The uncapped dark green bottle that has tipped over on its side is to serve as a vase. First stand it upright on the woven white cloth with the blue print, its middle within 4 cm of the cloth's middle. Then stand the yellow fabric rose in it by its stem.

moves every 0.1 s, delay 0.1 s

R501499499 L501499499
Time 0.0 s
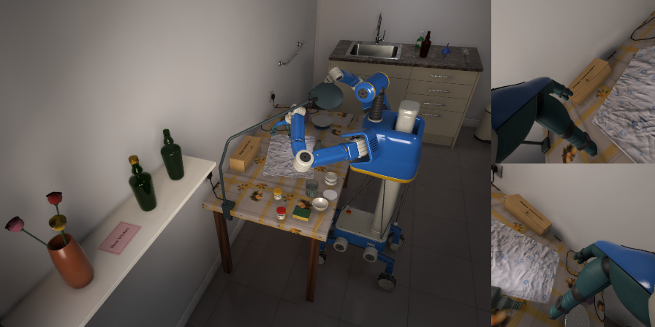C537 R606761768500600500412500548096t515488623i521606624m504606625e684752804 L538778691500600500588500452096t515512623i521394624m504394625e559765603

R501505496499499500500e503500500
R500515491498498500500e507499500
R500528484496497499500e509505502
R500539479494495499500e506513502
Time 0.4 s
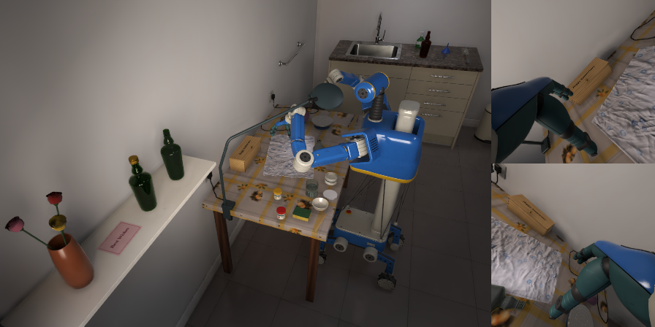C537 R606765766500600498411501546096t515488623i521606624m504606625e686751804 L538778691500600500588500452096t515512623i521394624m504394625e559765603

R499547475493494499500
R498549474492494499500e496530502
R499550473492494499500e494534502
R499550473492494499500
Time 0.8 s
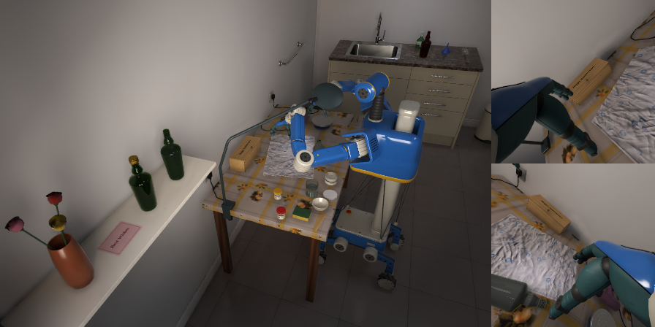C537 R605785755503599488408507538096t515488623i521606624m504606625e687759805 L538778691500600500588500452096t515512623i521394624m504394625e559765603

R499549474492495499500
R499550473492494499500
R499548474493494500500
R499546475493494500500
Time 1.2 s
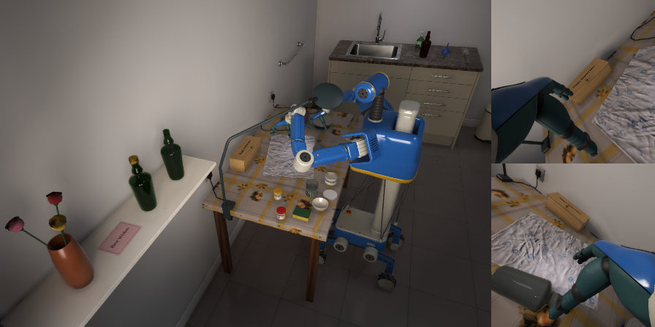C537 R604806744506597477405512529096t515488623i521606624m504606625e685773804 L538778691500600500588500452096t515512623i521394624m504394625e559765603

R499542477493495499500
R499535481494496499500
R500523487
R500509494
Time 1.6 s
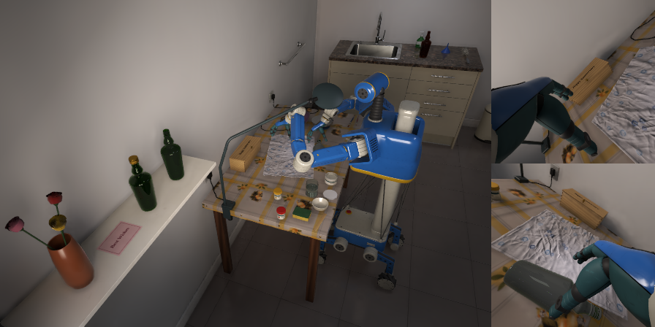C537 R604822735509595469404516522096t515488623i521606624m504606625e684785802 L538778691500600500588500452096t515512623i521394624m504394625e559765603

hold
hold
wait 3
R501497499
hold
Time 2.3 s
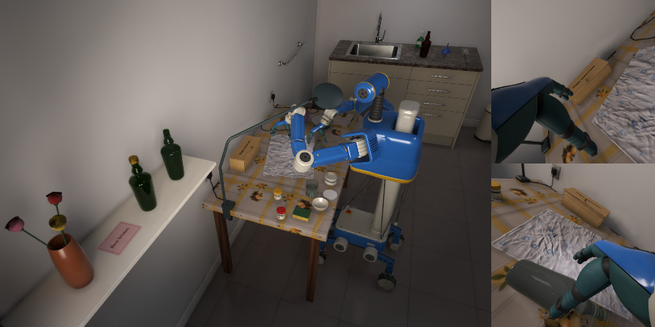C537 R603823735508595469404515522096t515488623i521606624m504606625e684787801 L538778691500600500588500452096t515512623i521394624m504394625e559765603

hold
R501499500
hold
Rt500501500i500499500m500499500
R502506497500499500500t500503501i500498501
R504517493t500509503i500495502m500496501
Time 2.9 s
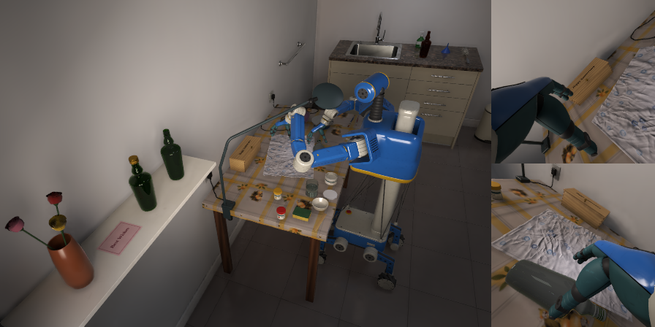C537 R603823735508595469404515522096t515488623i521605624m504606625e684787801 L538778691500600500588500452096t515512623i521394624m504394625e559765603

R505526489499499500500t500501500i500499500m500498500
R505531488499499500500
R505530489t500496499
R504526490500499500500
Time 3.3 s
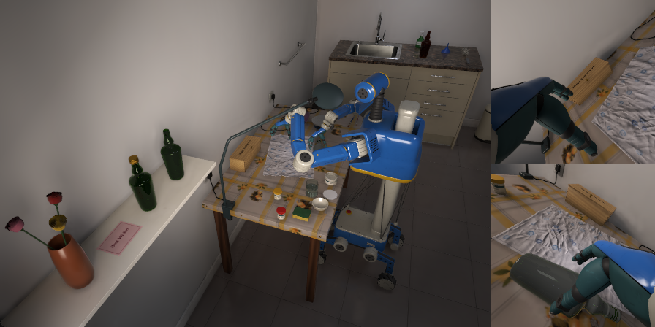C537 R605833731509594469403516520095t515492624i521600626m504603626e685793799 L538778691500600500588500452096t515512623i521394624m504394625e559765603

R503520492
R503516493
R502511495
R501504498
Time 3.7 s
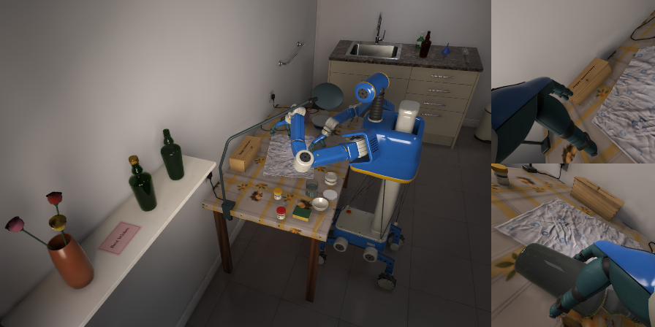C537 R606842728510594469403516519096t515490624i521599626m504604625e685799797 L538778691500600500588500452096t515512623i521394624m504394625e559765603

Ri500505498
hold
Ri500504499
Rt500507501i500499499m500495500
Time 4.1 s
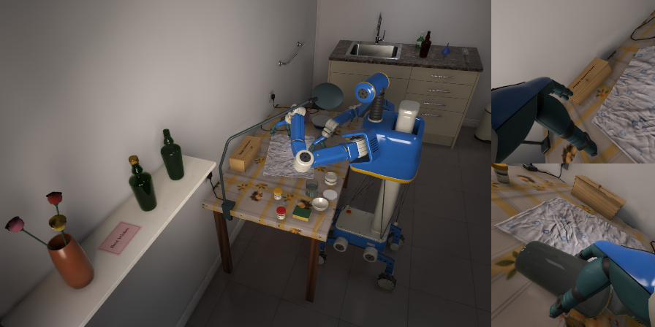C537 R606844727509594469403516519096t515490624i521600626m504604625e686800797 L538778691500600500588500452096t515512623i521394624m504394625e559765603

R501499499
Ri500496500m500495500
Rt500504500i500496500m500495500
Rt500504500i500495500m500495500
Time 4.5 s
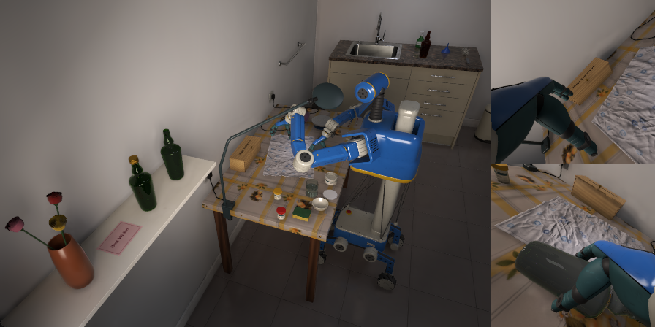C537 R606844727509594469403516519087t515497625i521598625m504598625e686800797 L538778691500600500588500452096t515512623i521394624m504394625e559765603

Ri500496500m500495500
Rt500498500i500496500m500495500
Ri500496500m500495500
Ri500496500m500495500
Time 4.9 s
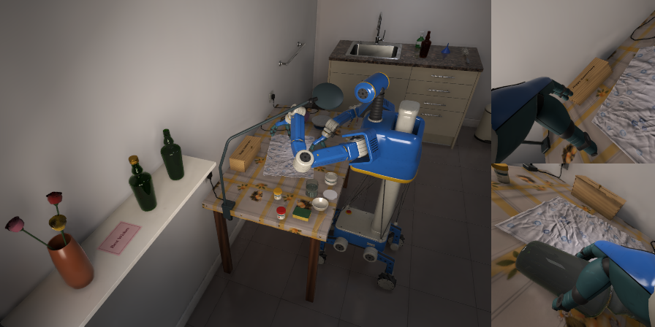C537 R606844727509594469403516519080t515497625i521592625m504593625e686800797 L538778691500600500588500452096t515512623i521394624m504394625e559765603

Ri500496500m500501500
Rt500508501m500499500
Rt501521501i500490500m500495499
Rt501533500i500482500m500490499
Rt501531499i500480499m500489499
R501496500t501531499i499478499m500487499
R501485500
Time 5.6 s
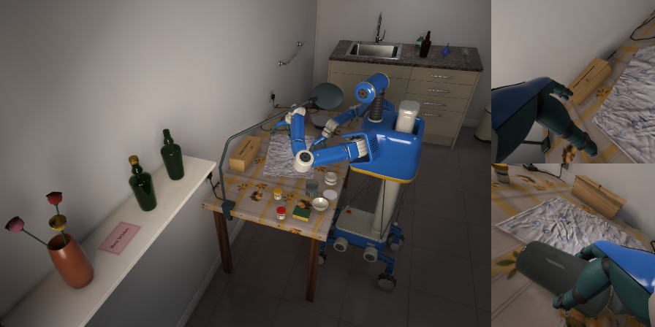C537 R606844727509594469403516519075t515501625i521590625m504591625e685801797 L538778691500600500588500452096t515512623i521394624m504394625e559765603

R499473500501499501500
R493462501506498502500
R488459502511497501500
R483468502515495501500e459487498
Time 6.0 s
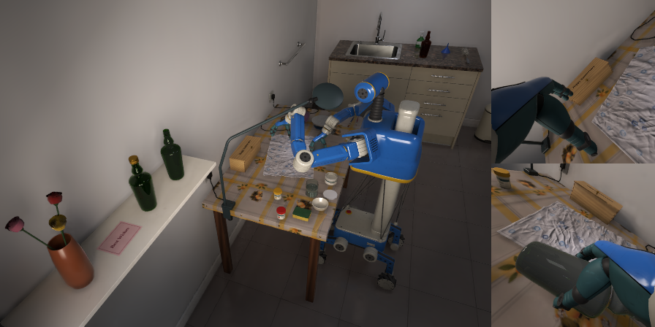C537 R605836728509595472403515518074t515501625i521590625m504591625e682796798 L538778691500600500588500452096t515512623i521394624m504394625e559765603

R481483503518495502500e461492494
R480492503519494502500
R480493504519494502500
R480493504519494502500
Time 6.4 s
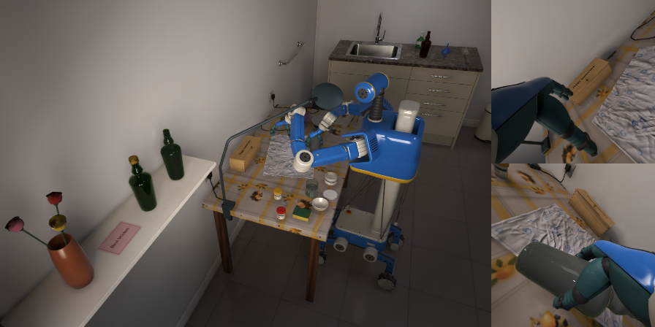C537 R597827730508600496401509514074t515501625i521590625m504591625e666792796 L538778691500600500588500452096t515512623i521394624m504394625e559765603

R480493503519495502500
R480493503519495502500
R481494503518495502500
R481494504519494503500e473478490
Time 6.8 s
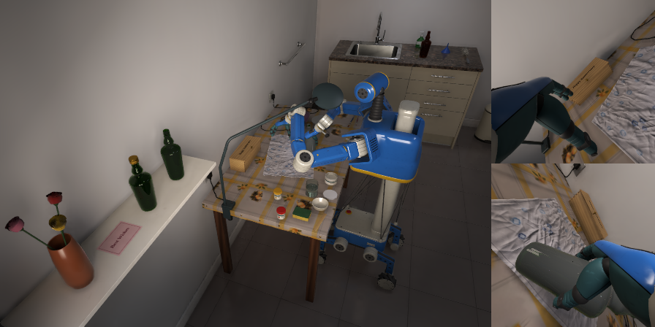C537 R589826733506597523400504508074t515501625i521590625m504590625e652787792 L538778691500600500588500452096t515512623i521394624m504394625e559765603

R481494504519494503500e472465491
R481494504518494502500e472459489
R481495504518495502500e473461486
R481495504518495502500e474464482
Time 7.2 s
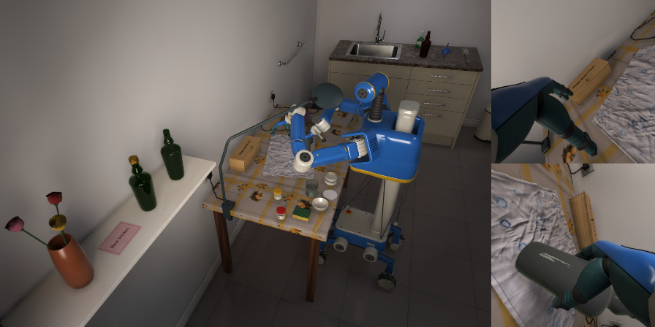C537 R580824736500588548400500500074t516501625i521590625m504590625e640775788 L538778691500600500588500452096t515512623i521394624m504394625e559765603

R481494504519494502500e475463480
R481495504518494502500e476462476
R481495504519494502500e477465473 L502498500
R482496505519495502500e478468470
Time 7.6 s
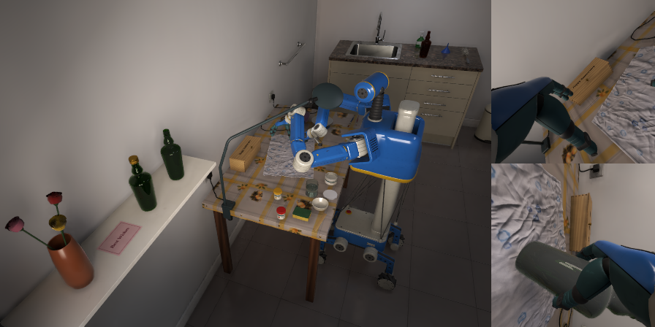C537 R571823739494572569400499492074t516501625i521590625m504590625e630760780 L538778691500600500588500452096t515512623i521394624m504394625e559764603

R482495505518495502500t499530499e480471468
R482495505517495502500e483475470
R484496505516495502500e485481470
R487496504514495502500e488485473
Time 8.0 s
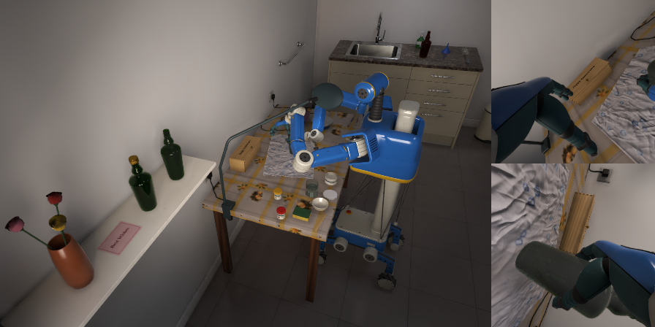C537 R563821742486551585401499485074t516501625i521590625m504590625e621748767 L538778691500600500588500452096t515512623i521394624m504394625e559765603

R489496504511496502500e491492479
R495497502506498501500e496499491
Re499501498
Rt498530499i500478499
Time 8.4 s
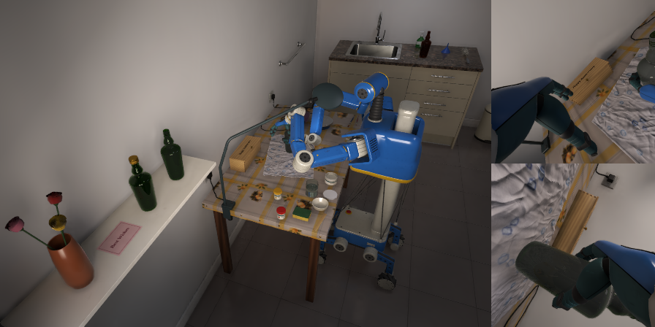C537 R557820744481536591402500479074t516501625i521590625m504590625e618744759 L538778691500600500588500452096t515512623i521394624m504394625e559765603

hold
R501498500500500500500
R501498500
R501500500
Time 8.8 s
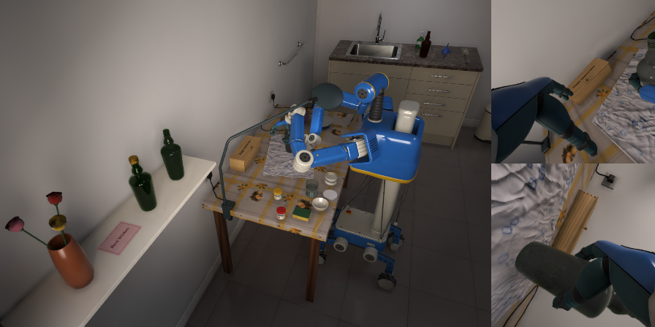C537 R557820744481536591402500479074t515501625i522590626m504590625e618744759 L538778691500600500588500452096t515512623i521394624m504394625e559765603

R502507501
R501515501
R501518501499501500500
R500516501
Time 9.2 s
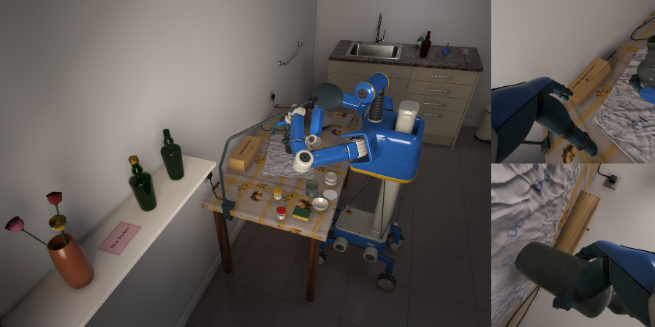C537 R557823744481536591402500479074t515501625i522590626m504590625e617746759 L538778691500600500588500452096t515512623i521394624m504394625e559765603

R501511501
R501507500
R502503500
hold
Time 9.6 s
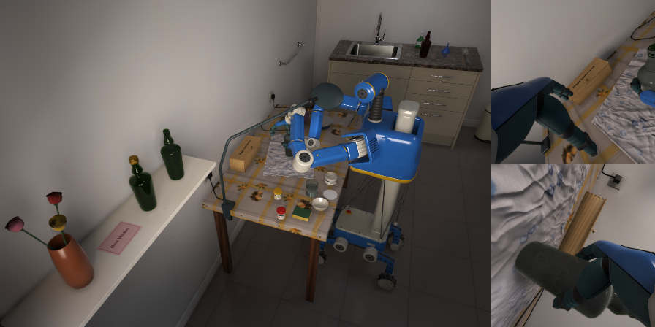C537 R557829744482536591402500480074t514501625i521589626m504590625e615751758 L538778691500600500588500452096t515512623i521394624m504394625e559765603

R502501500
hold
Rt501528499i500480499m501488499
R502501500t501514501i500490500m501494500
Rt500499500i500501500m500501500
Rt500498500i500502500m500502500
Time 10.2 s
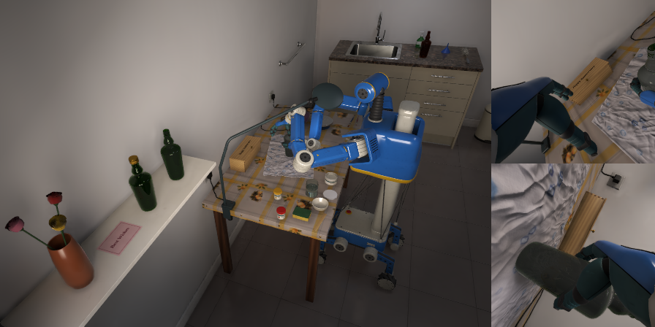C537 R557829744482536591402499480075t513500625i521590625m504591625e615751758 L538778691500600500588500452096t515512623i521394624m504394625e559765603

Rt500496500i500504500m500504500
Rt501491499i500513500m500513500
Rt502490498m500513500
Rt502495499m500508499
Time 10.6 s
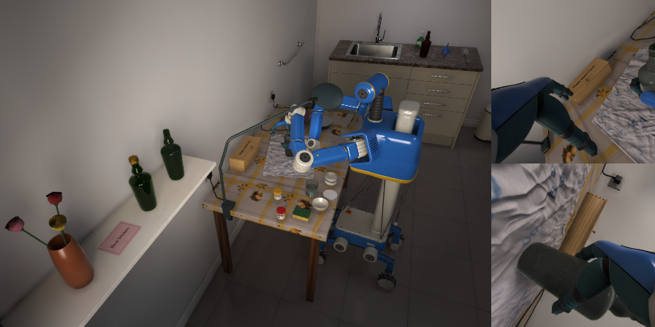C537 R557830744482537591402500480093t514492624i521600625m504600626e615751758 L538778691500600500588500452096t515512623i521394624m504394625e559765603

hold
hold
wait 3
R503496494e497496492 L500498500502499501500
R505492483e494489482 L499498500506497501500
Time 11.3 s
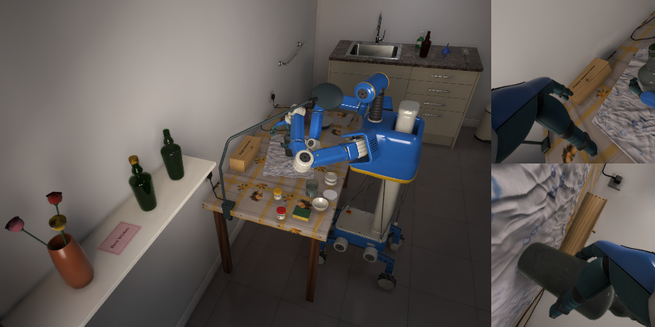C537 R557830744482537591402500480096t515489623i521604624m504604625e615750757 L538778691500600500588500452096t515512623i521394624m504394625e559765603

R508485468e491482468 L498497500510494501500
R511480455e491480462 L496497499514492502500
R517473454 L495497499516490502500
R525467464 L495497500517490502500
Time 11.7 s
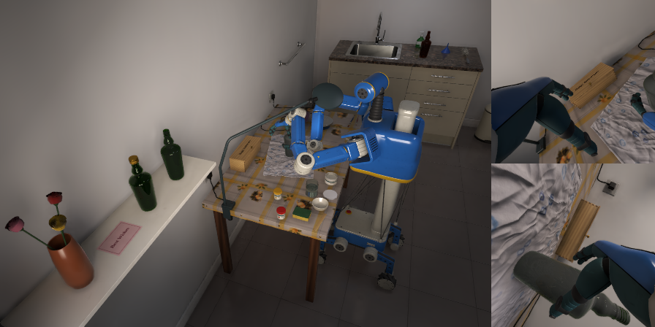C537 R560825732482537591402500480096t515489623i521604624m504604625e612745747 L536778692498599513591507460096t515512623i521394624m504394625e560767599

R532462479e507462481 L495497502517490502500
R536460494e514448480 L495498503517490503500
R535462501e518447483 L496498502517490503500
R530468503e519458489 L496497501517490503500
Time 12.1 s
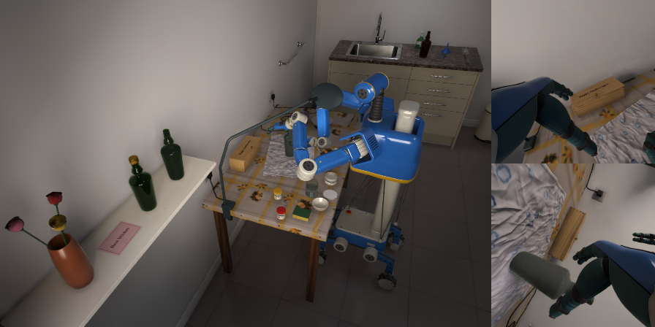C537 R573809722481537591402500480096t515489623i521604624m504604625e616725736 L533777693491592538596518478096t515512623i521394624m504394625e564774592

R520478503e514474494 L495498501517491502500
R509489503 L495499501516491502500
R503497502 L495499502514491502500
L496499502512493502500
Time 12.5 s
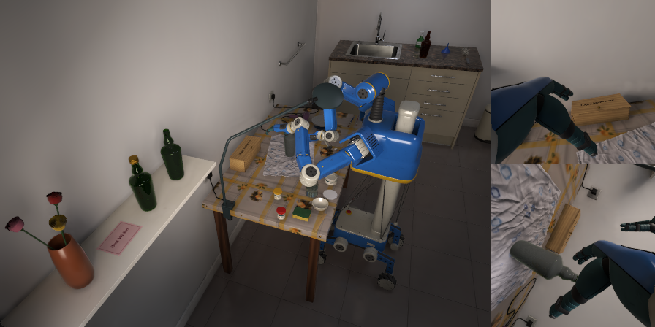C537 R580802723481537591402500480096t515489623i521604624m504604625e620718735 L530776694483582555597524494096t515512623i521394624m504394625e566779590

L498499501508495501500
L501499500504498501500
hold
hold
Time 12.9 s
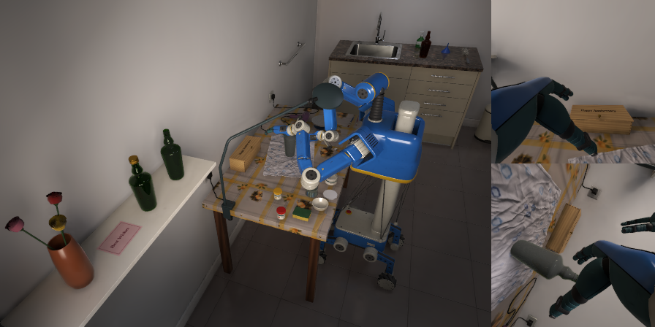C537 R580802723482537591402500480096t515489623i521604624m504604625e620718735 L529776694478574563597525505096t515512623i521394624m504394625e567784589

L501498501
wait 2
L502497501
hold
L502497501
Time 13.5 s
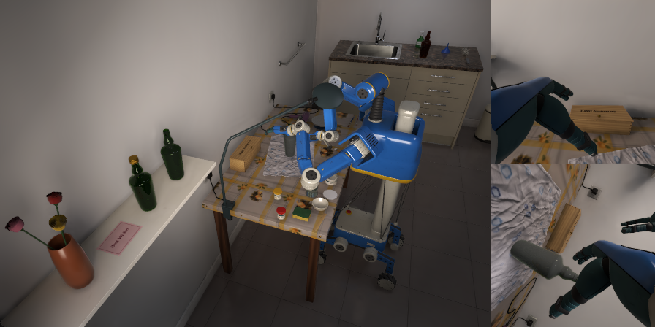C537 R580802723482537591402500480096t515489623i521604624m504604625e620718735 L529776694478574564597525504096t515512623i521394624m504394625e567784589

hold
hold
hold
B498501499
B494504497
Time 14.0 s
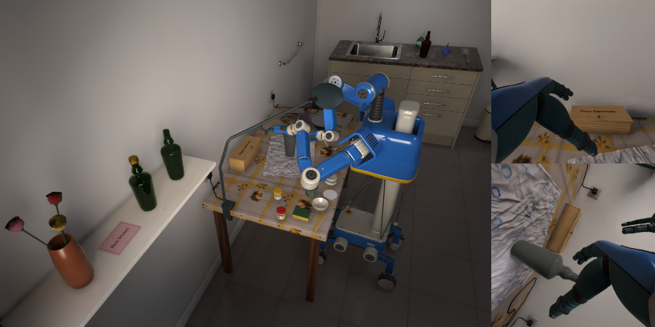C537 R580802723482537591402500480096t515489623i521604624m504604625e620718735 L529776694478574564597525504096t515512623i521394624m504394625e567783590

B487508495
B480512492
B473517488
B466521485
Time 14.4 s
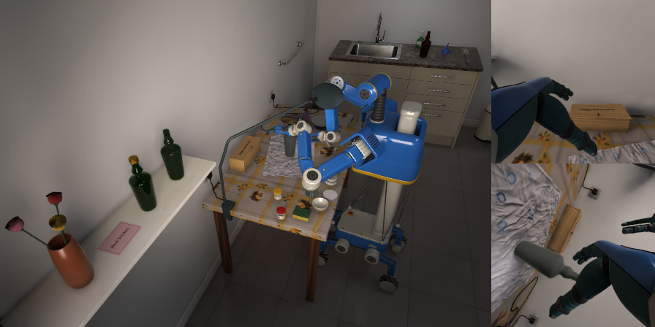C537 R583802720483537591402501482096t515489623i521604624m504604625e624718731 L532776692479574564597525503096t515512623i521394624m504394625e569783586

B460525483
B455527481
B451530479
B447533477
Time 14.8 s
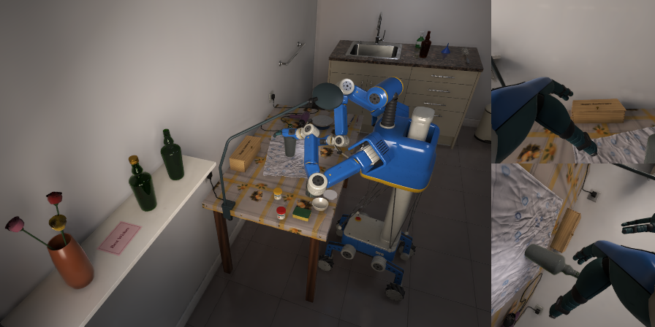C537 R596802707488537592401500487096t515489623i521604624m504604625e637718717 L543776683482574565597525498096t515512623i521394624m504394625e575783575

B444535476
B442537475
R501499499 B440538474
B439538473
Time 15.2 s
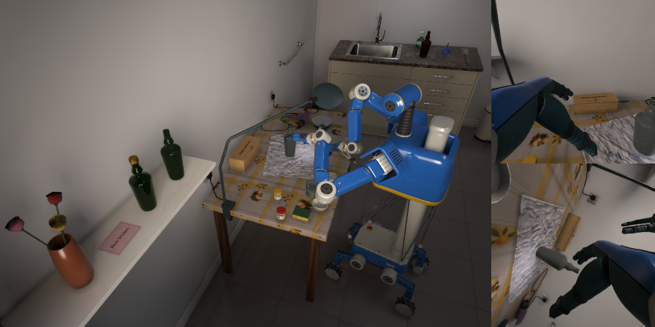C537 R612802689494537593400500494096t515489623i521604624m504604625e654718695 L559776668486574566596526491096t515512623i521394624m504394625e582783558

B439538474
B440537474
B442537475
B445535476
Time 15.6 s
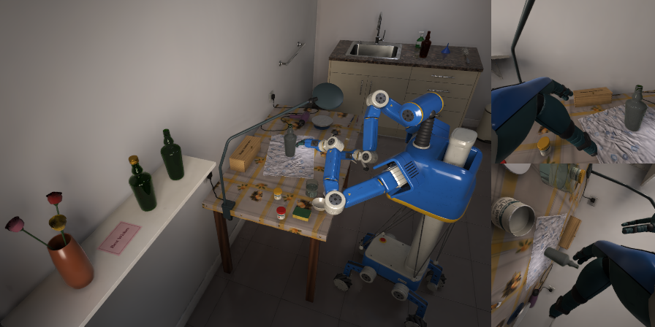C537 R629802667502537593400500502096t515489623i521604624m504604625e671718670 L574776650492574567595526484096t515512623i521394624m504394625e589783539

B447533477
B452530479
B457527482
B462523484
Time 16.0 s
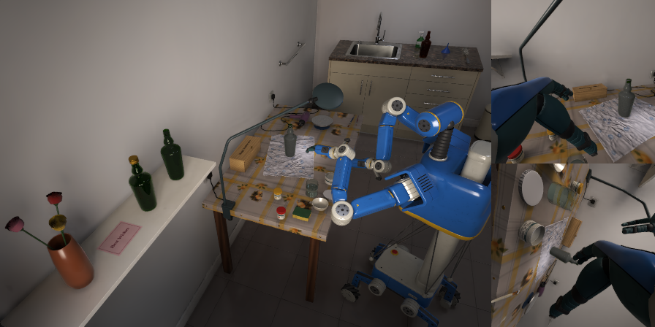C537 R642802647508536593400500509096t515489623i521604624m504604625e685718647 L586776634496574567594526477096t515512623i521394624m504394625e593783523

B468519486
B474516489
B480512492
B488508494
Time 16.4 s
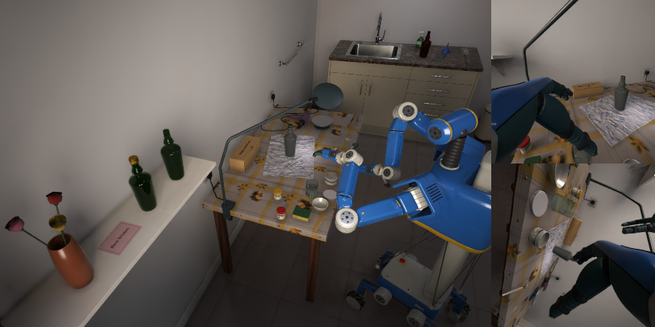C537 R650802634512536592401500513096t515489623i521604624m504604625e692718633 L593775623499574567593526473096t515512623i521394624m504394625e595783512

B495503497
B499503500
B501507501
B502513500
